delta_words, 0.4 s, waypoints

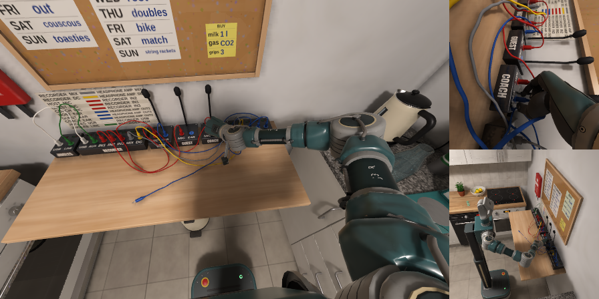R -39 542 551, 11 64 76, -95 -15 26, 7, tips 15 31 124, 15 62 125, 6 43 74, -10 41 65, -21 39 60. Base. Head -7 52. Camera 1528, 0 79 62, 100 0 0

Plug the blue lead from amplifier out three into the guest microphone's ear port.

R left 70 up 67 near 118 tipnear 15 cw 10 tipleft 9 close 1t500500500i500500500m500501501r500500501l501500499
